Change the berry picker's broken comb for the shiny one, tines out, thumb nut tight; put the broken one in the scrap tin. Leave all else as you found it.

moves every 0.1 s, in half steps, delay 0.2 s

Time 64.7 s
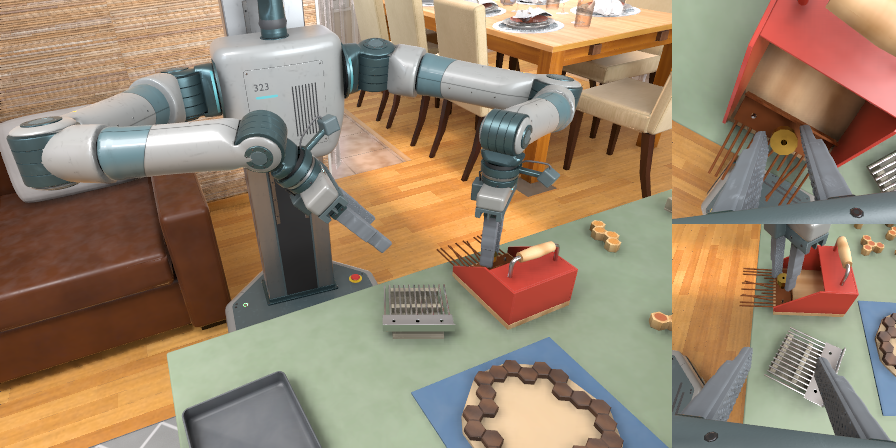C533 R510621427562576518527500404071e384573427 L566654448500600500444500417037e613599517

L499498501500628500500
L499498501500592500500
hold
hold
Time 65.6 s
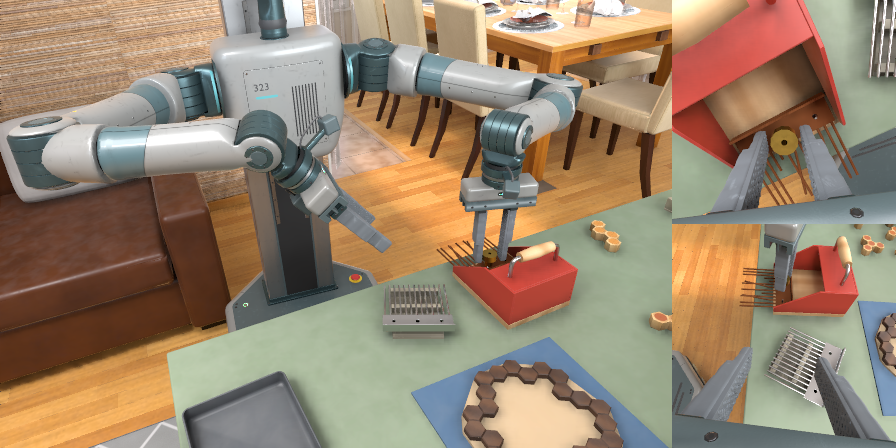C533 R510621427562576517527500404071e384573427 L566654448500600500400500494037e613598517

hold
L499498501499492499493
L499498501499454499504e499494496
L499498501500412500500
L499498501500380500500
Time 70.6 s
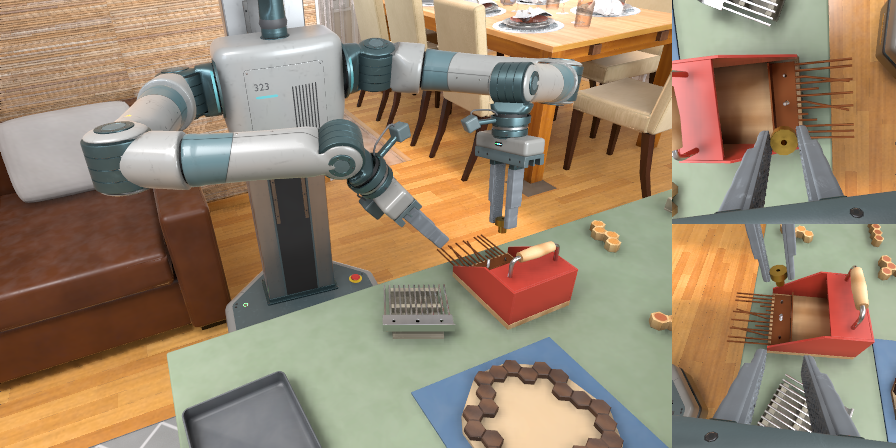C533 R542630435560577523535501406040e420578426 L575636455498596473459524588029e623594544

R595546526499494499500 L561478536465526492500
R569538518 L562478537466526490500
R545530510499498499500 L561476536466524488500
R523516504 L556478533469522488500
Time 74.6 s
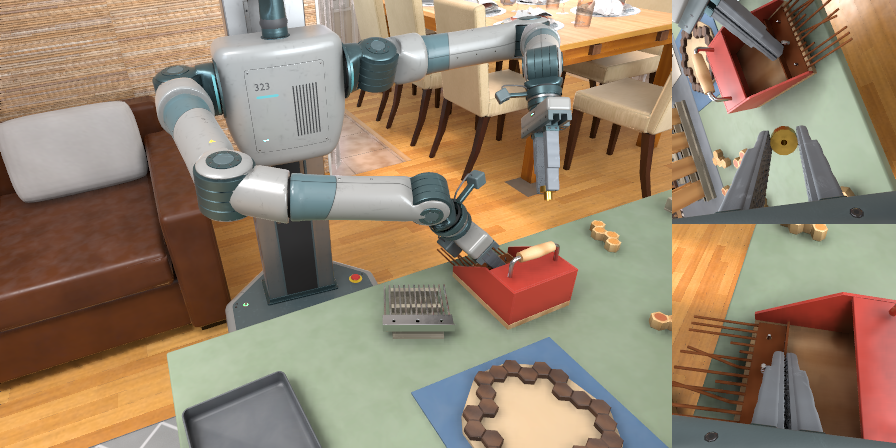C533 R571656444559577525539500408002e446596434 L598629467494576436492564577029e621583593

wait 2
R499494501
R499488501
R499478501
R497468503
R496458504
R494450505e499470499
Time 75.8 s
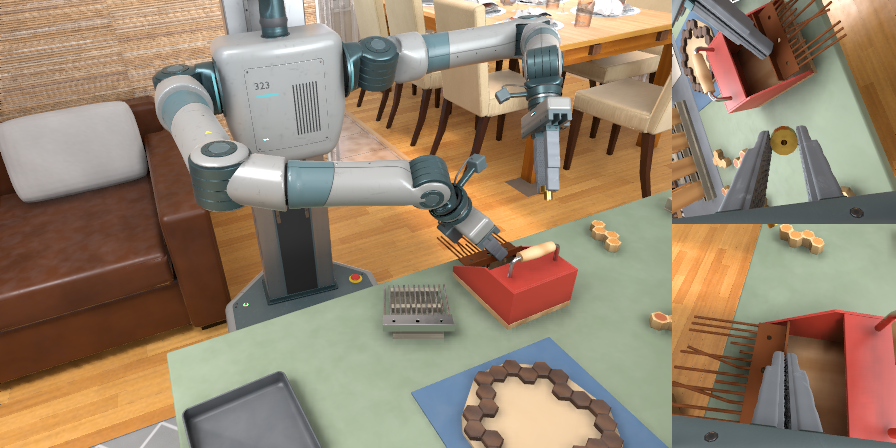C533 R570648444559577525539500408002e445589433 L598629467494576436492564577029e621582593

R448450488501516499500e445458480
R432464465500524500500e426458476
R414478441500532500500
R402490422500536500500
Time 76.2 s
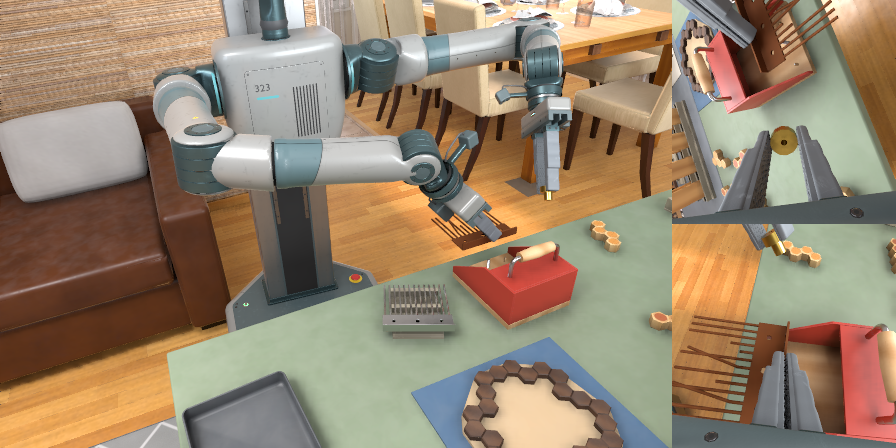C533 R566638446560576523536500407002e440581431 L599629467494576436492564577029e621583593

R394494413500540500500
R391498410500540500500
R391498410501540501500 L499496501
R391498410501540501500 L499496501
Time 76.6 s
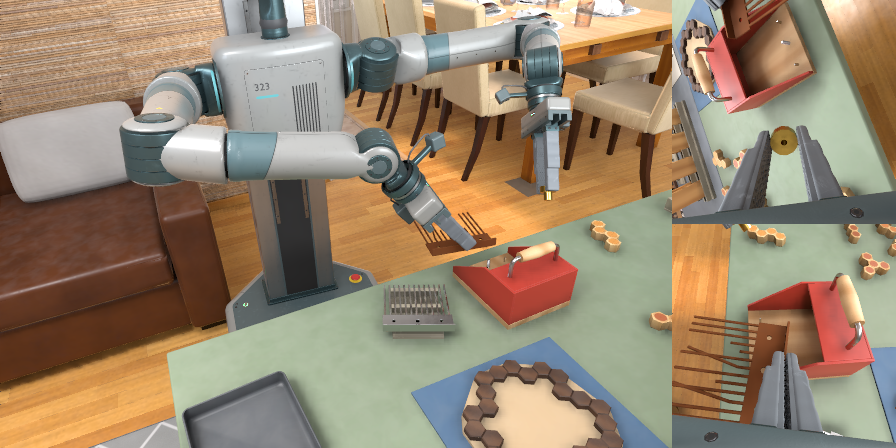C533 R550635434564576509515499401002e422574426 L598629467494576436492564577029e621583593

R391496410501542501500e407474500
R390498409500542500500e409478503
R390496409500542500500e412480506
R388498410500540500500e416488507
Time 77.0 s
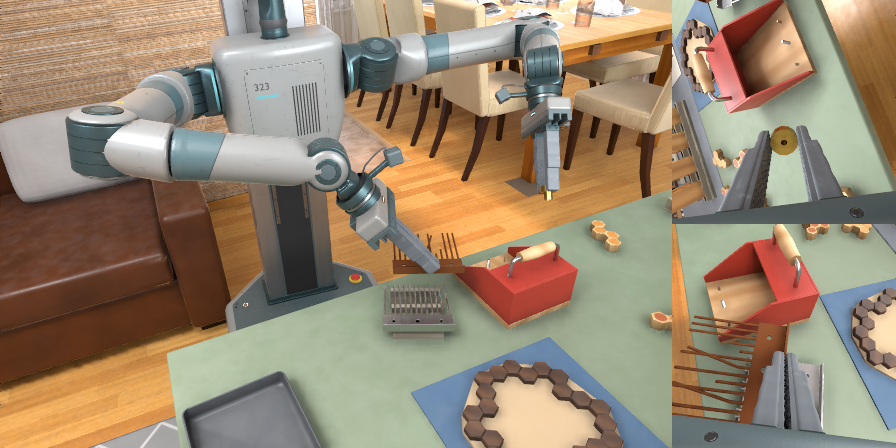C533 R531636418564576494491500400002e404569425 L598629467494576436492564577029e621583593

R388498410500540500500e419490510
R388498410500542500500
R388498410500542500500
R388496410500542500500
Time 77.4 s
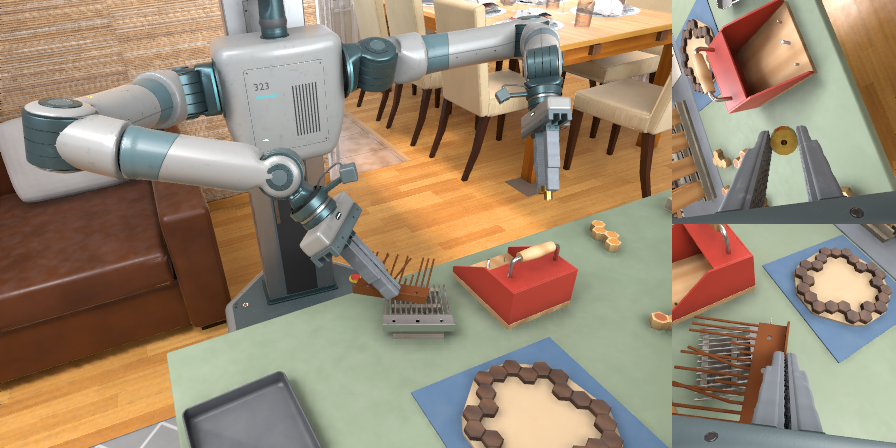C533 R512635402561576478467500406002e388566427 L598629467494576436492564577029e621583593

R387496412500542500500e437500515
R387496412500542500500
R387496412500542500500
R387498412500542500500
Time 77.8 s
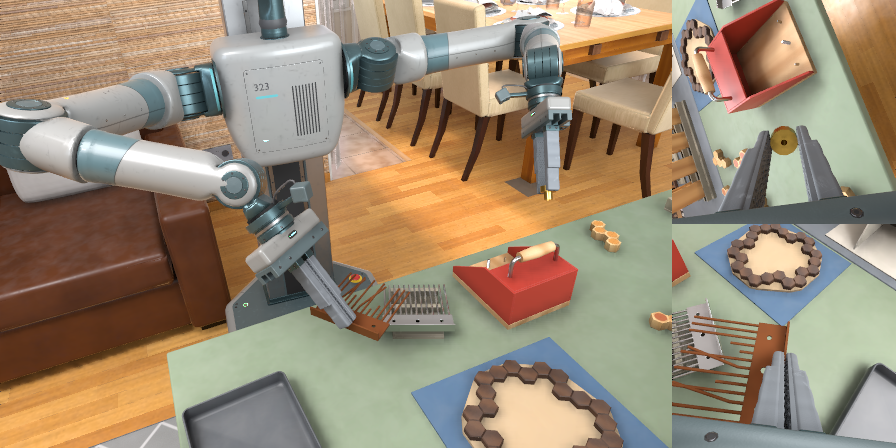C533 R493636386554576464444500417002e375567429 L598629467494576436492564577029e621583593

R384498411500542500500e456504514
R385498413499542501500e463502513
R388500416499540501500e471502510
R396508422500536500500e473510509
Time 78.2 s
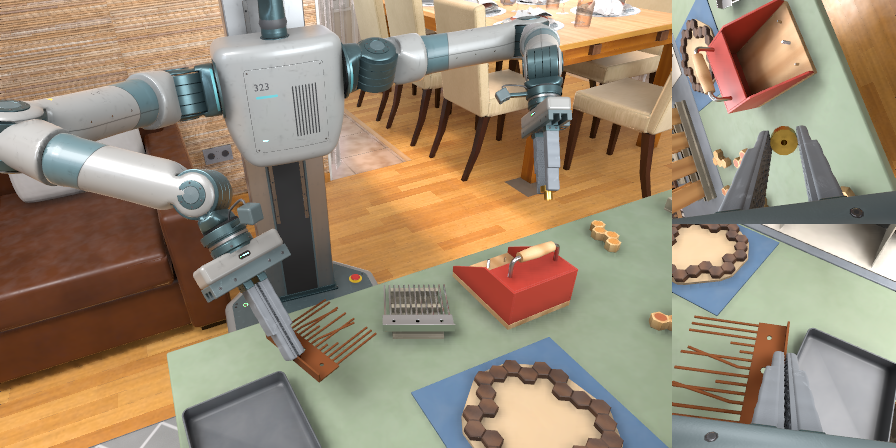C533 R473635371543576452425500434002e366567432 L598629467494576436492564577029e621583593

R410522434500530500500e480518505
R427536445500522500500e487524501
R447546462
R465550475
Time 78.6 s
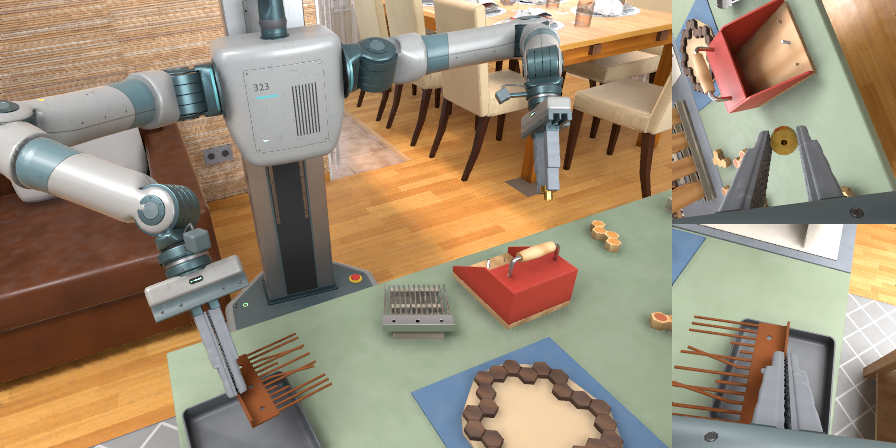C533 R455637357531577444413500451002e360568434 L598629467494576436492564577029e621583593

R478542488
R486530494
R492514497499502499500
hold
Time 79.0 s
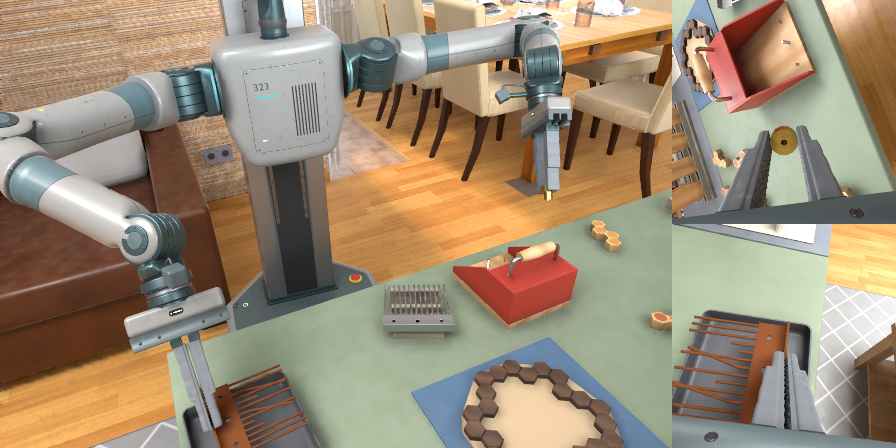C533 R448646351528577442410500456002e359573434 L598629467494576436492564577029e621583593

hold
R500496503500500500500
hold
R499498501
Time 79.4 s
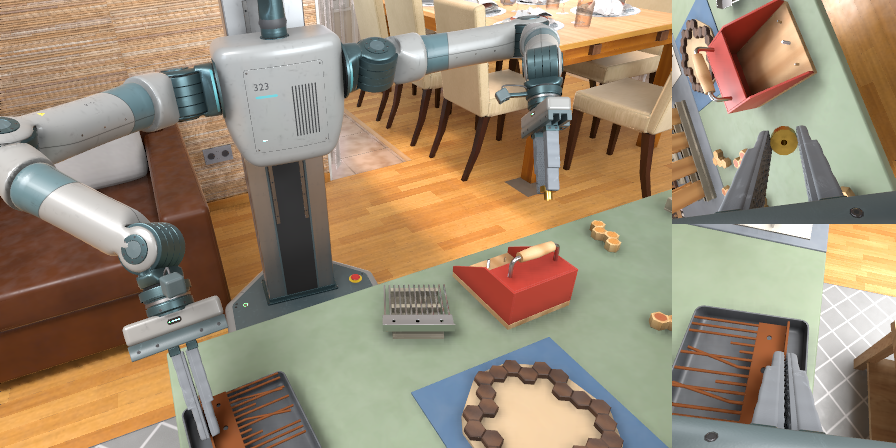C533 R447648351528576442410500457002e359575434 L598629467494576436492564577029e621583593

R496502498
R496508496
R495518494
R496526493501500499500
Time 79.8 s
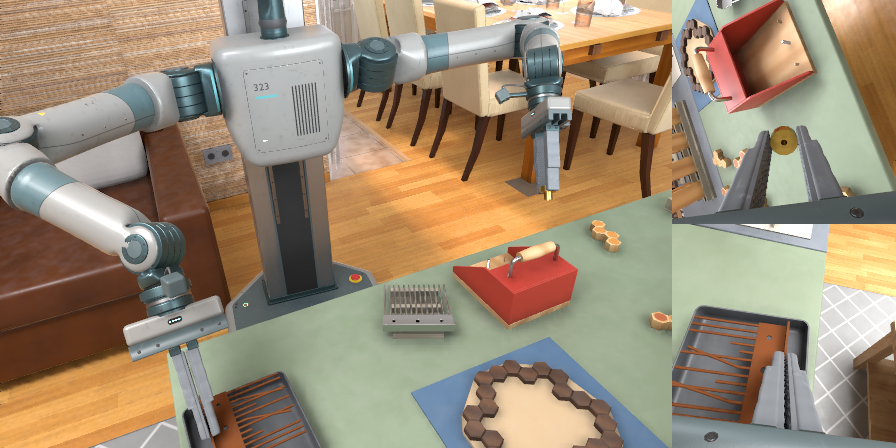C533 R447648351527576442410499457002e359575434 L598629467494576436492564577029e621583593

R496532496
R497534497e507516496
R499530501
R497526503
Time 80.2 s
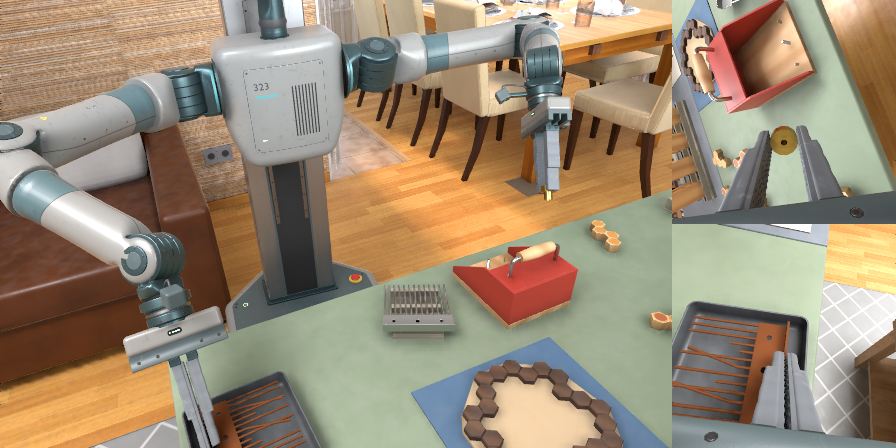C533 R447653349528577442410500457002e360578433 L598629467494577436492564577029e621583593

R497518503
R499512501
hold
hold
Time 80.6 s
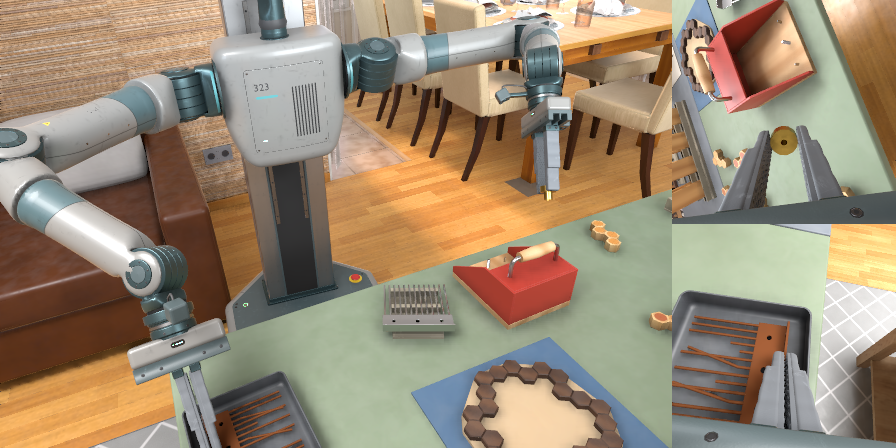C533 R447657349528577442410500457002e360580433 L598629467494576436492564577029e621583593

hold
R499498501500500500510
R499498501500500500507
hold
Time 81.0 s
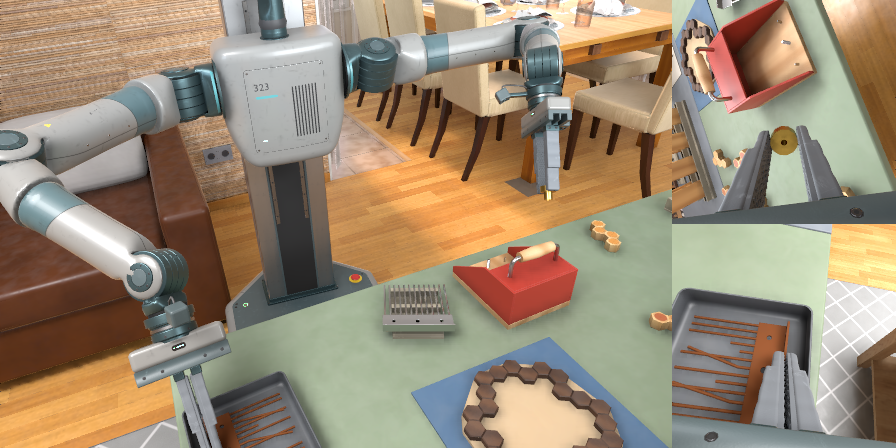C533 R447658349528577442410500457002e360580433 L598629467494576436492564577029e621583593

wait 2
R497492503
R497482503
R500464503
R504450504
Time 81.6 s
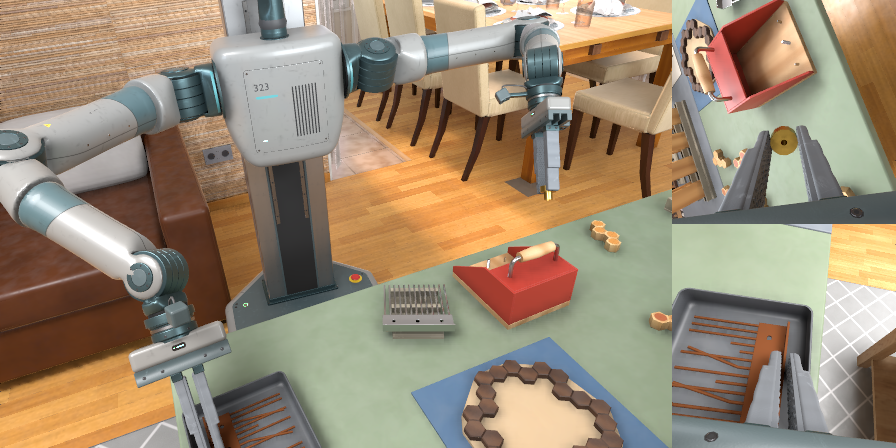C533 R447658349528577442410500457008e360580433 L598629467494576436492564577029e621583593

R514436512500496500500e504464502
R525432523500492500500e503462503
R547438538500484500500e513462499
R566454553500478500500
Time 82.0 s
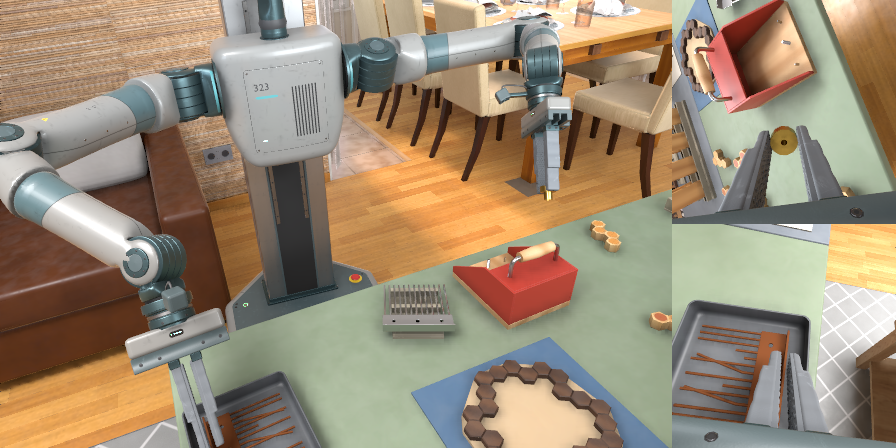C533 R448651350528577442410500456008e360577434 L598629467494576436492564577029e621583593

R586472565500468500500
R595486572500462500504
R601494578500456500500e533496488
R602498580501456499500e537496487
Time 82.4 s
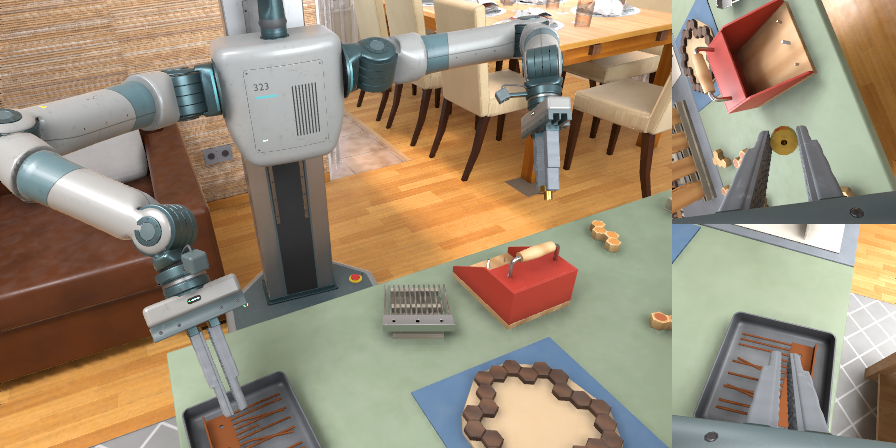C533 R458642357535577446416500446008e362571433 L598629467494576436492564577029e621583593

R601498581501454499500e541498486
R601498581501456499505e544496486
R601498581499454499500
R599498582499456499503
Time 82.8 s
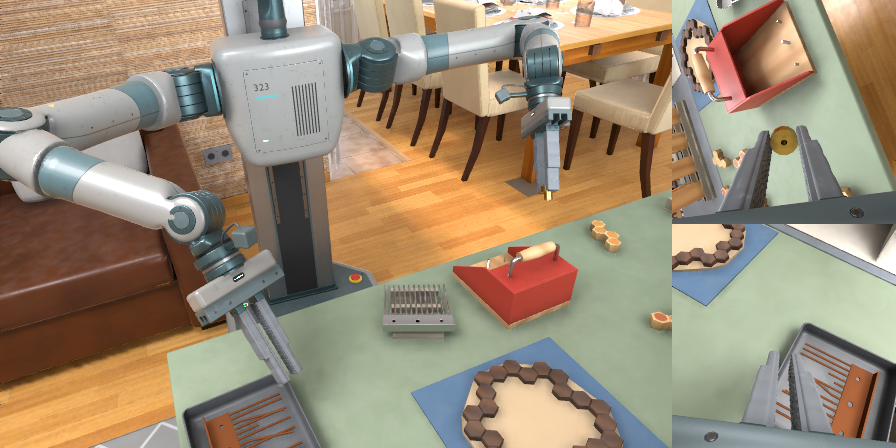C533 R476642370547577457433500426012e367570431 L598629467494577436492564577029e621583593

R599498582500454500500
R599498582500456500500
R599498582501456499500e566510485
R596498582501456499505
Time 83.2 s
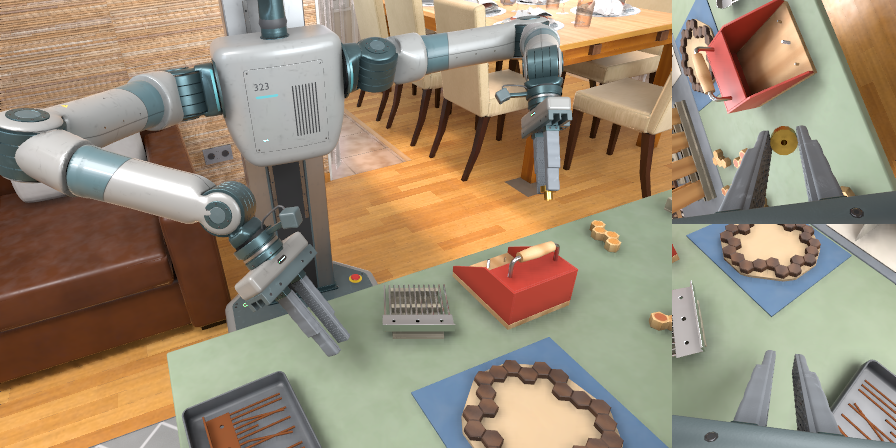C533 R494642384557577471455500411020e376570429 L598629467494577436492564577029e621583593

R588496576500458497500
R577496568499464499505
R556498551500474500500
R539498535500482500500
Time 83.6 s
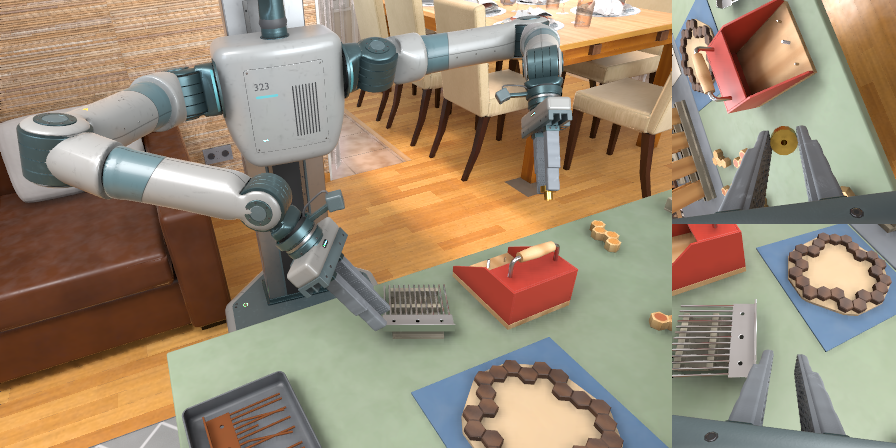C533 R511642398563577487480500402025e388572426 L599629467494577436492564577029e621583593

R518498519501490499500
R505498509
R500498503
hold
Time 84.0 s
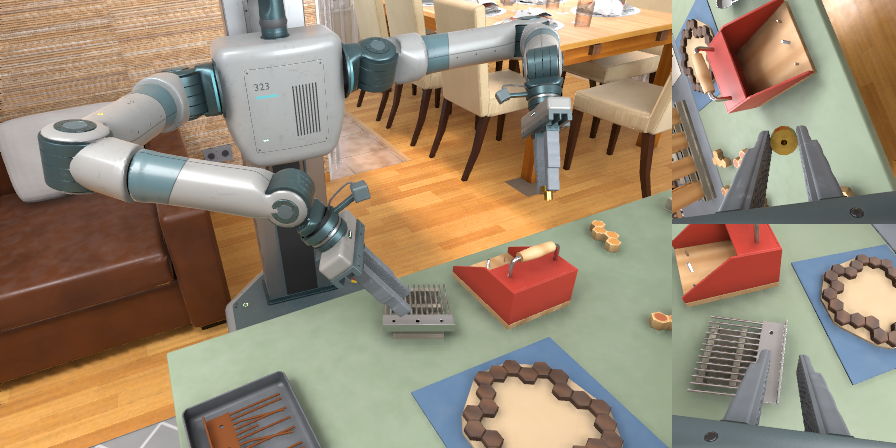C533 R520642405564577495493500400030e394575425 L599629467494576436492564577029e621583593

R499498501
R499498501500500500492
R503502500
R510508499500500500493
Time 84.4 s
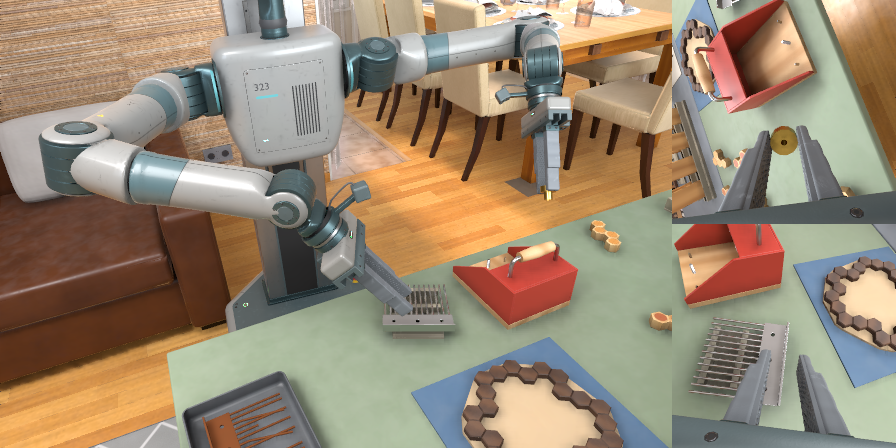C533 R520642405564577496493500400029e394575425 L598629467494576436492564577029e621583593

R521518499
R530526497497500500500
R531530495
R528532498
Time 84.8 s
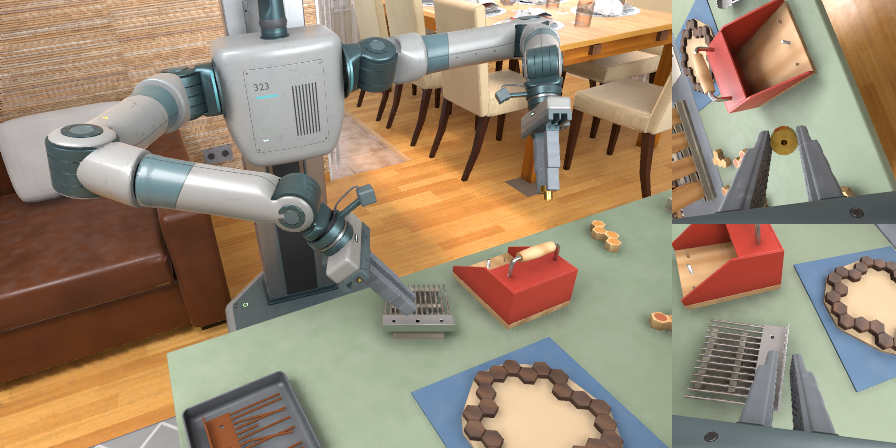C533 R523644405564577496493501400015e396576425 L598629467494576436492564577029e621583593

R517530498
R508528500
R503524500
R499524501e506512500
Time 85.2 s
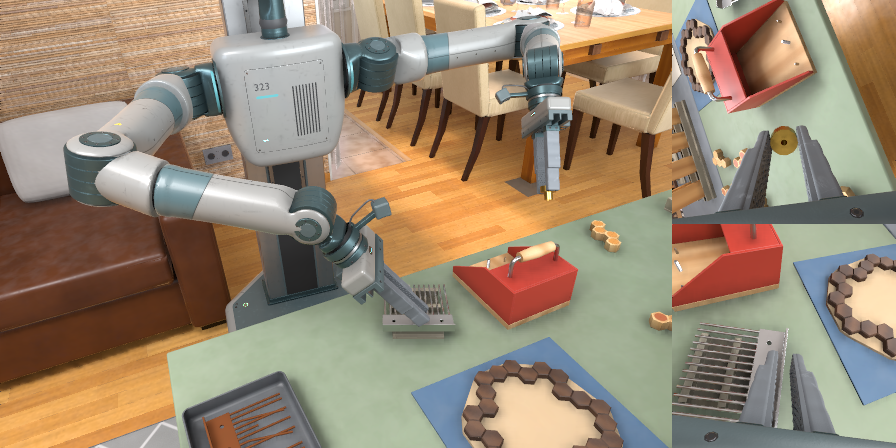C533 R527650404564577495493500400015e402580424 L599629467494577436492564577029e621583593

R499518501e506508500
R497512500
hold
hold
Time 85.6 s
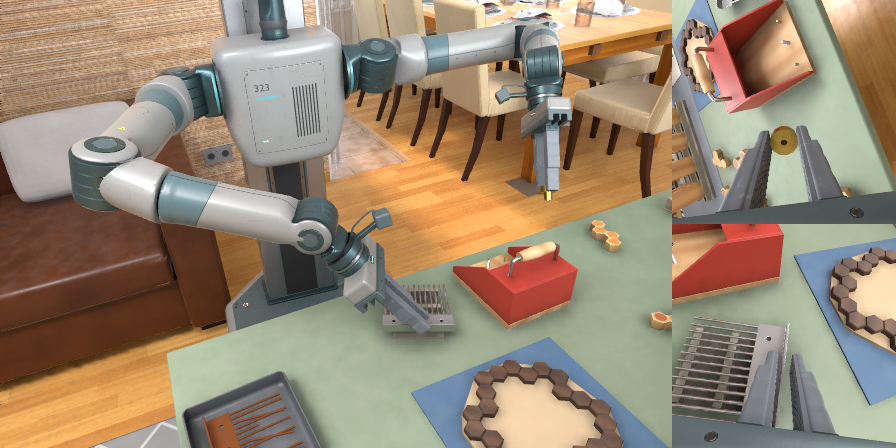C533 R528654404564577495493499400015e403582424 L598629467494576436492564577029e621583593

hold
R497498503500500500485
hold
hold
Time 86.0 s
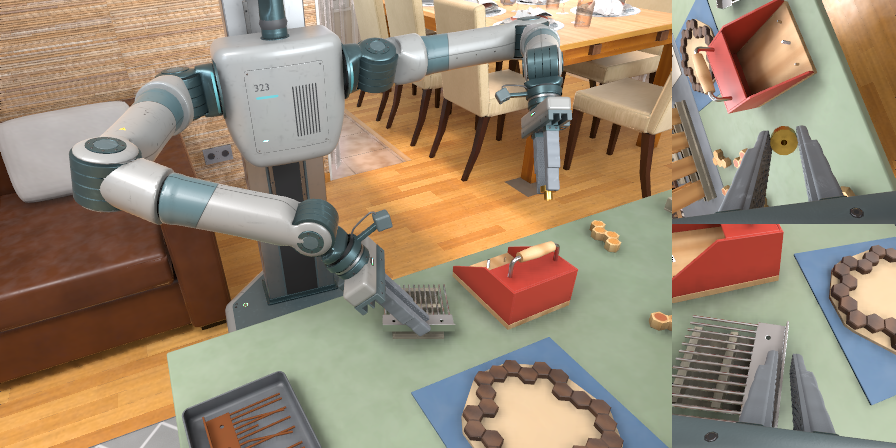C533 R528654404564577495493499400015e403582424 L598629467494576436492564577029e621583593

hold
R499498501
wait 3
R499492501
R499484501
R501468504
R503452509
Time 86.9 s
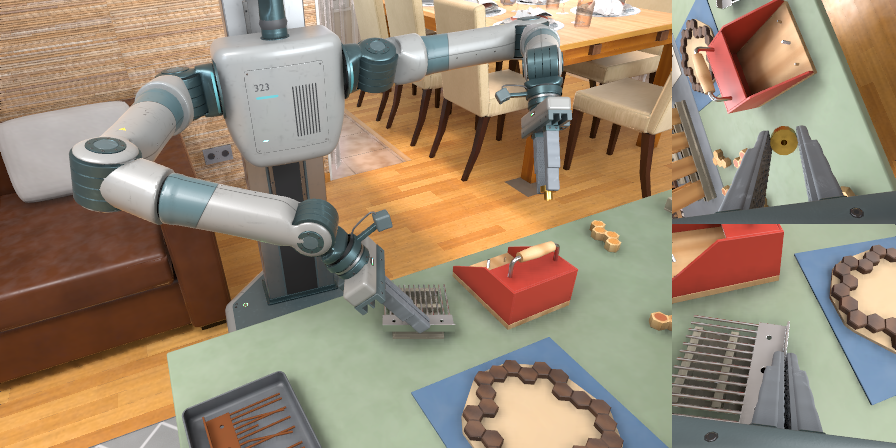C533 R528654404564577495493500400002e403582424 L598629467494576436492564577029e621583593

R508432517
R513422526501498499500
R525424545501492499500
R536436565500486500500
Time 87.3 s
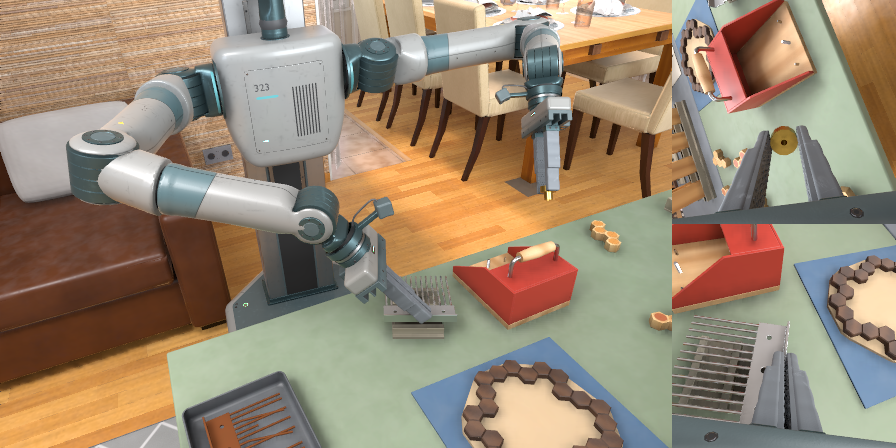C533 R529646405564577495493499400002e403576424 L598629467494576436492564577029e621583593

R548458589500480500500
R556474606500474500500e555484506
R561488618501470499500
R567494618501468499500
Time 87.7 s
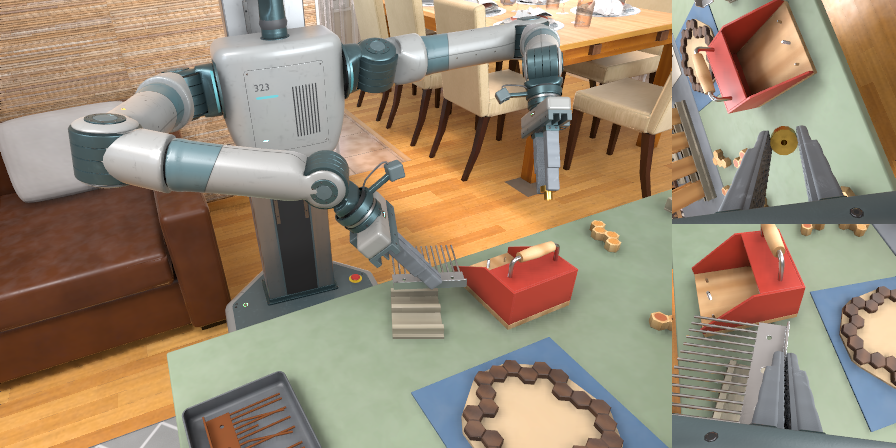C533 R534637414564577499500499400002e407572425 L598629467494576436492564577029e621583593

R577498614501468499500
R587498605500468500500
R593498591500468500500
R592502575501470499500
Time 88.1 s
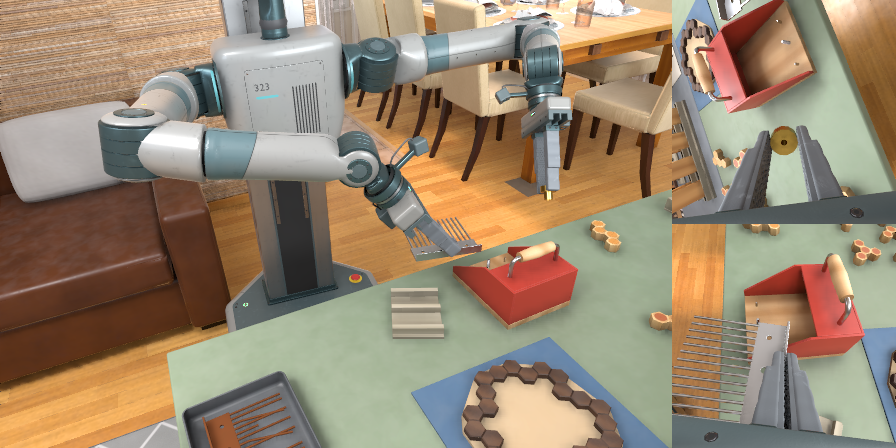C533 R546636434563577512518500402002e419572426 L598629467494577436492564577029e621583593

R580508551501476499500
R564516527500484497500
R544526500
R527532482500496497500
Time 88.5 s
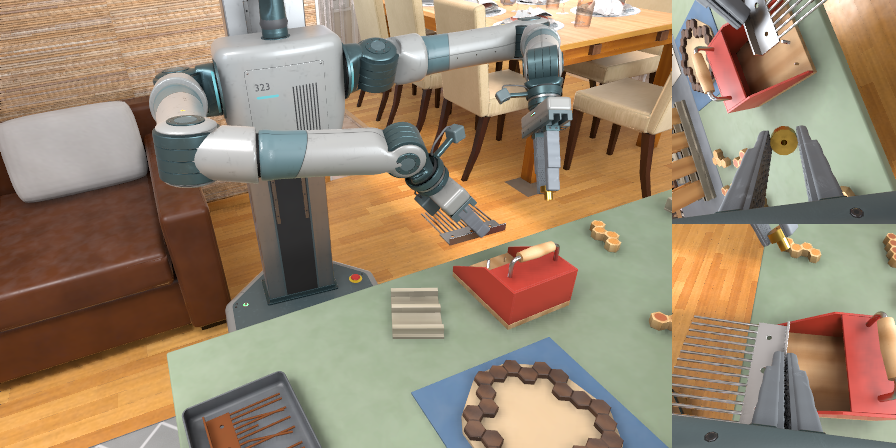C533 R563636447560577523536500407002e437578430 L599629467494577436492564577029e621583593

R518534472
R512530472
R508522479
R503514486
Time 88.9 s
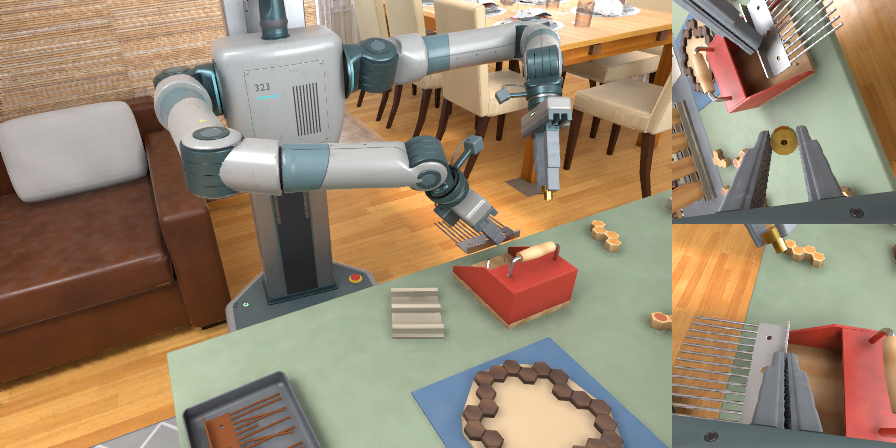C533 R570642446559576526540500408002e444585432 L598629467494576436492564577029e621583593

R500506492
R500500497499500501500
hold
hold
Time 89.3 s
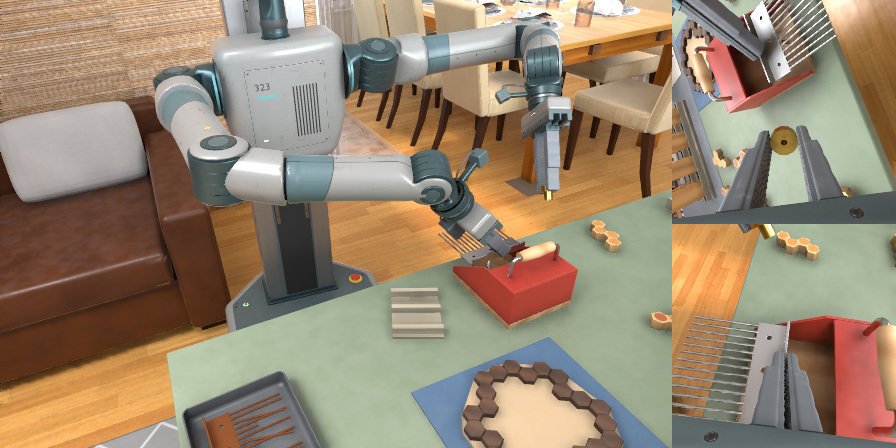C533 R571646443560576526540500408002e446588433 L599629467494576436492564577029e621583593

hold
R496498501
R496502504
R494506505
R494508508
